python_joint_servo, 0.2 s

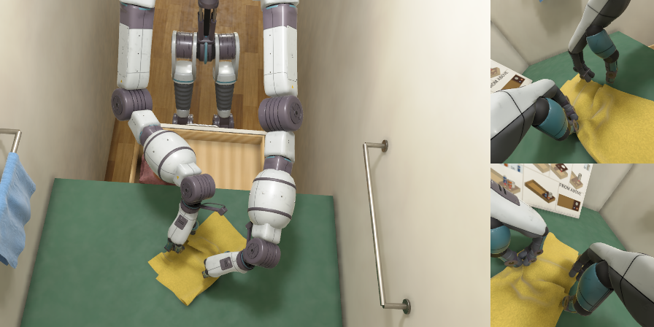R joints 39 9 -34 84 -3 -95 70, 738 -80 856, -6 11 -99, 74 -66 -11, 46, tips 21 25 153, 30 91 155, 5 92 155. L joints 66 4 -43 25 77 -70 -70, 832 23 832, -13 -4 -99, -26 96 0, 0, tips 24 -50 152, 30 -69 155, 6 -65 152. Torso joints 570. Base. Camera 1227 -76 2385, -45 13 -88, 6 99 11
right.servo_j([0.679, 0.164, -0.593, 1.467, -0.058, -1.658, 1.230])
right.gripper.move(0.046)
right.move_thumb(0.021, 0.025, 0.153)
right.move_index(0.030, 0.091, 0.155)
right.move_middle(0.005, 0.092, 0.155)
left.servo_j([1.155, 0.075, -0.749, 0.442, 1.345, -1.222, -1.215])
left.gripper.move(0.000)
left.move_thumb(0.024, -0.050, 0.152)
left.move_index(0.030, -0.069, 0.155)
left.move_middle(0.006, -0.065, 0.152)
torso.move(0.570)
base.move(0.000, 0.000, 0.000)

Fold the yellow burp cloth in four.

right.servo_j([0.681, 0.163, -0.592, 1.465, -0.055, -1.659, 1.228])
left.servo_j([1.154, 0.075, -0.749, 0.444, 1.345, -1.222, -1.214])
left.move_thumb(0.025, -0.072, 0.143)
left.move_index(0.029, -0.052, 0.148)
left.move_middle(0.007, -0.061, 0.150)
